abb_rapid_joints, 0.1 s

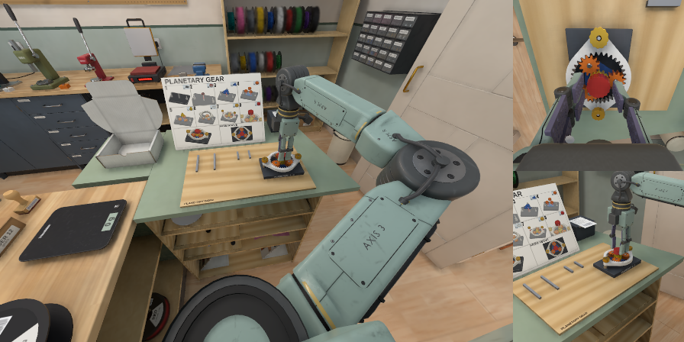R joints 75 107 -83 91 -72 96 113, 700 -242 91, 0 0 -100, 100 -9 0, 42. Torso joints 618. Camera 235 -20 490, 69 -18 -70, -25 -97 0
MoveAbsJ [74.6,107.3,-83.2,90.7,-72.3,96.3,113.1], vmax, fine, tool0;
g_MoveTo 42.0;
Set_torso [617.6];

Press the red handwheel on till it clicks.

MoveAbsJ [74.5,107.9,-82.8,90.0,-71.8,96.9,112.8], vmax, fine, tool0;
g_MoveTo 14.0;
